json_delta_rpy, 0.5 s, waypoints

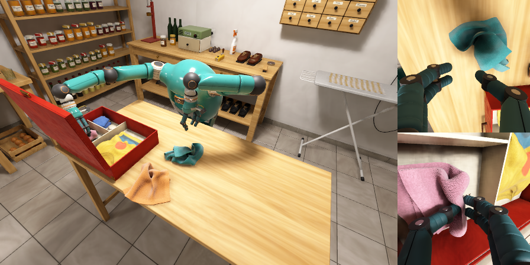R 718 -210 62, 10 48 -87, -5 87 48, 4, tips 0 -14 144, 12 7 148, -12 7 148. L 443 262 153, -1 -1 -100, 99 -17 -1, 37, tips 0 27 146, 12 -27 146, -12 -26 147. Base. Camera 1075 655 714, -68 -37 -63, -51 86 5

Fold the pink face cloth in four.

{"right": {"position": {"x": -0.3, "y": -13.8, "z": 23.6}, "rotation": {"roll": -7.3, "pitch": -1.4, "yaw": -0.8}, "grip": 0.00, "thumb": {"thumb_x": 0.0, "thumb_y": 26.2, "thumb_z": -13.7}, "index": {"index_x": 0.0, "index_y": -25.4, "index_z": -14.3}, "middle": {"middle_x": 0.0, "middle_y": -24.4, "middle_z": -14.1}}, "left": {"position": {"x": 0.1, "y": 0.1, "z": 0.0}, "thumb": {"thumb_x": 0.0, "thumb_y": 0.0, "thumb_z": 0.1}, "index": {"index_x": 0.0, "index_y": 0.2, "index_z": 0.0}, "middle": {"middle_x": 0.0, "middle_y": -0.5, "middle_z": -0.8}}}
